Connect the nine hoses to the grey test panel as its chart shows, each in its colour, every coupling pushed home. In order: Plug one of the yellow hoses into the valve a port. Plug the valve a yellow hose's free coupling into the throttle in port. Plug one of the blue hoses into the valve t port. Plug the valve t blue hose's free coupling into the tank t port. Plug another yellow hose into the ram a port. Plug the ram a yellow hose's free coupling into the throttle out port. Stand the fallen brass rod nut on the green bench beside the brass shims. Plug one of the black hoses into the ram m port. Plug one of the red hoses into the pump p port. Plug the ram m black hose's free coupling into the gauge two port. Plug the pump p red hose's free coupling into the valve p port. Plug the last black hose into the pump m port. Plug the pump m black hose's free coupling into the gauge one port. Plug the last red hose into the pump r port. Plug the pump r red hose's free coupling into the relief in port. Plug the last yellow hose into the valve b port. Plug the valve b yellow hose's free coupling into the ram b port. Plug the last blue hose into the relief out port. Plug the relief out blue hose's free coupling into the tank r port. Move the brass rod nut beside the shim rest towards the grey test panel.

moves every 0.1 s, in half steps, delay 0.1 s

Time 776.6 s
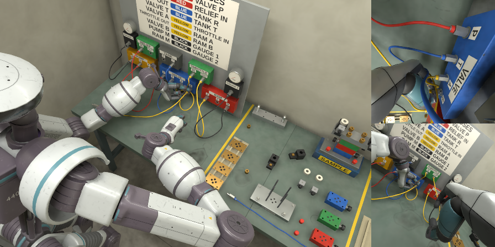C554 R496780445523591535550458576019t524531633i526586635m509555593e537726312 L507793520597518519516402508001t519458652i524428655m509444579e371790451

Lt502509501i498489500m500501507
L496500501t503510501i499488501m500500505
L479496495t502508501i499491501m500500503
L462492490500498500500t502506500i499494500m500500503
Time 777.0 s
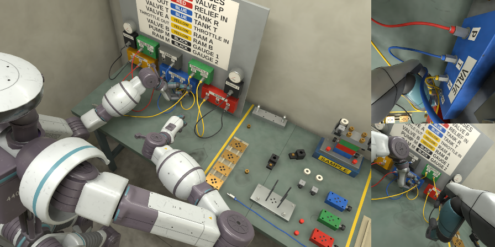C554 R496780445523591535550458576019t524531633i526586635m509555593e537726312 L506793521597518519516402508013t521465653i523418655m509446588e370790451

L464488488508490501500i499497500m500500503
L475488486515480504500t501502500i500502500
L487488484519476505500t500498500i500503500m500499502
L494488485519476503500t501487498i502512498m500499499
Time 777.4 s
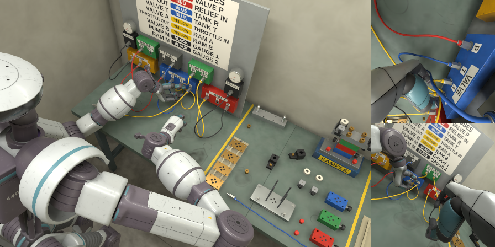C554 R495780445523591535550458576019t524531633i526586635m509555593e537726312 L499790518594518529518402503020t522470653i522414655m509447591e366794446

L496490486519476503500t501478495i503519495m500500496e526520435
L494490487519474503500t501477494i503521494e544522410
L494490485519474505500t499509502i499492502m500500503e551520399
L495490485519474505500t499518504m500500503e552512396
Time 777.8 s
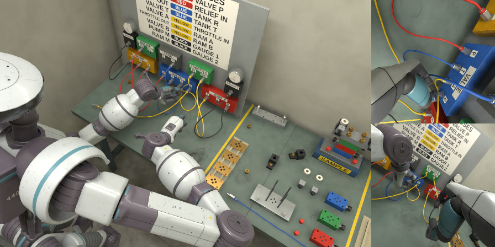C554 R496780445523591535551458576019t524531633i526586635m509555593e537726312 L497788516587515547521403492000t523450649i525433651m509446588e370798433

L495490485519474503500t499516504e554506394
L494490487519474503500i499495501m500500501e552500396
L494494489517478503500e547496411
L497494492512482502500e538492431
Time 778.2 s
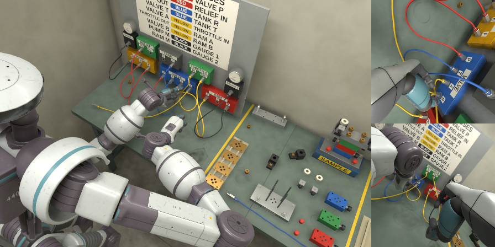C554 R496780445523591535551458576019t524531633i526586635m509555593e537726312 L496785514577510563526405483016t521468653i523417655m509446592e381800413

L499498494506490501500e522494460
hold
hold
hold
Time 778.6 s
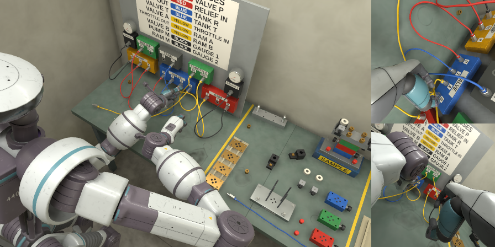C554 R496780445523591535551458576019t524531633i526586635m509555593e537726312 L495784513574508567528406481016t521468654i523417655m509446592e386799404

hold
Lt500504500i500493501m499499505
Lt500518502i500479502m499497523
Lt500534501i507465501m497465553
Lt500537498i507467498m499438554
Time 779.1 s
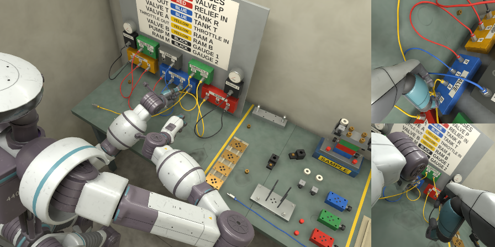C554 R496780445523591535551458576019t524531633i526586635m509555593e537726312 L495785513573508567528406481026t521473654i523408656m508446601e386799403

Lt501525497i509479497m501438533
Lt500515497i506487497m503461508
Lm502479500
hold
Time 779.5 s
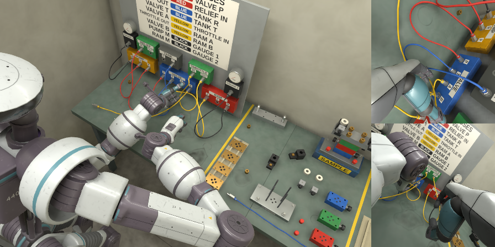C554 R496780445523591535550458576019t524531633i526586635m509555593e537726312 L495785513573508567528406481113t522510653i532373654m508381654e386799403

hold
L502504500t500493501i500503501m500507500
L504506499t500489501i500507501m500511500
L504508499t500487501i500510501m500512500
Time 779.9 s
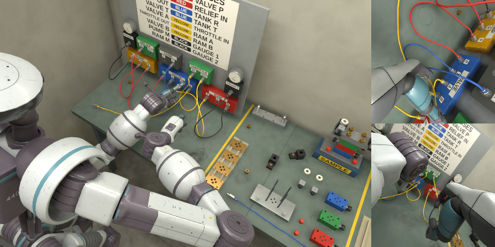C554 R496780445523591535550458576019t524531633i526586635m509555593e537726312 L496785513573508567528406481119t521512652i534370654m509372654e386799403

L506508501t500489500i500510500m500511500
L506508501t500489500i500509500m500511500e509498491
L504506499t500489500i500509500m500511500
L504508497t500489500i500510500m500511500
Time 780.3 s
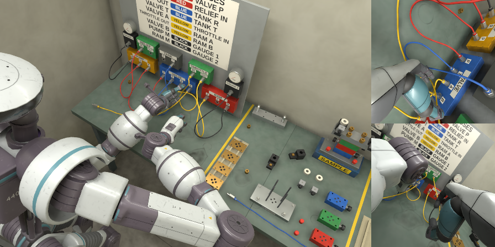C554 R496780445523591535550458576019t524531633i526586635m509555593e537726312 L497786513573508567528406481090t521496653i534384655m509388654e387798403

L504506499500498502500t500489500i500510500m500511500
L504508499t500490500i500510500m500511500
L506508499t500491500i500511500m500511500
L506508499t500491500i500511500m500511500e505498493
